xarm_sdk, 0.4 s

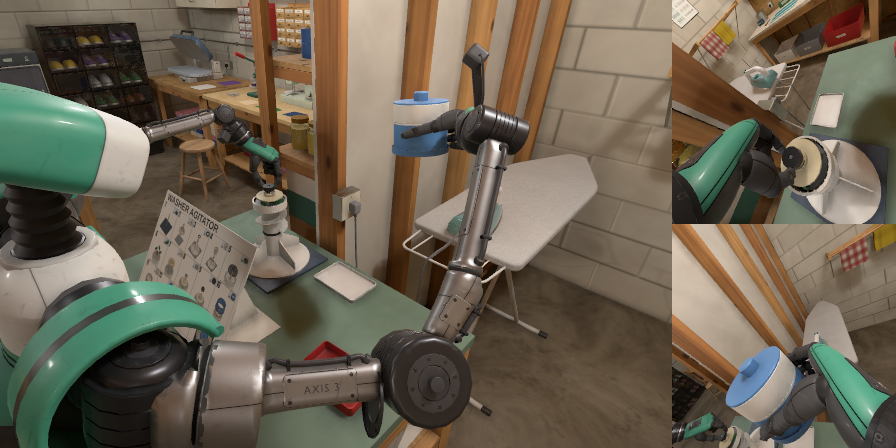R 627 -149 522, 8 93 -37, 100 -9 -2, 91, tips 15 -11 123, 20 95 126, 3 95 126, -13 93 122, -28 94 107. L 592 337 265, 0 1 -100, -73 68 1, 10, tips 15 -31 123, 15 -68 125, 7 -44 65, -10 -41 58, -21 -39 53. Base. Camera -12 -541 738, 61 61 -50, 71 -71 0
right.set_servo_cartesian([627.1, -149.5, 522.0, -177.6, -68.3, 82.7])
right.set_gripper_position(806)
right.move_thumb(14.6, -10.8, 123.4)
right.move_index(20.0, 95.4, 126.2)
right.move_middle(3.2, 95.1, 126.2)
right.move_ring(-13.0, 92.8, 122.0)
right.move_little(-27.8, 94.1, 107.3)
left.set_servo_cartesian([592.2, 337.3, 264.9, 179.6, 0.7, -132.8])
left.set_gripper_position(89)
left.move_thumb(15.0, -30.9, 123.0)
left.move_index(14.5, -68.2, 125.3)
left.move_middle(6.6, -43.7, 65.3)
left.move_ring(-9.7, -40.7, 58.4)
left.move_little(-21.2, -39.5, 52.6)
base.move(0.0, 0.0, 0.0)

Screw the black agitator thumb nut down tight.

right.set_servo_cartesian([624.1, -151.9, 523.1, -177.9, -68.5, 83.0])
right.set_gripper_position(675)
right.move_thumb(16.1, 24.2, 127.4)
right.move_index(19.9, 75.6, 127.2)
right.move_middle(3.9, 83.2, 125.2)
right.move_ring(-12.9, 89.0, 122.2)
right.move_little(-27.8, 94.9, 107.4)
left.set_servo_cartesian([588.0, 330.8, 265.5, 179.6, -0.3, -172.1])
left.set_gripper_position(0)
left.move_thumb(16.8, -39.6, 121.1)
left.move_index(17.6, -52.5, 121.1)
left.move_middle(6.6, -44.2, 63.3)
left.move_ring(-9.7, -42.0, 56.0)
left.move_little(-21.3, -40.9, 51.1)
base.move(-0.1, -0.1, 0.0)
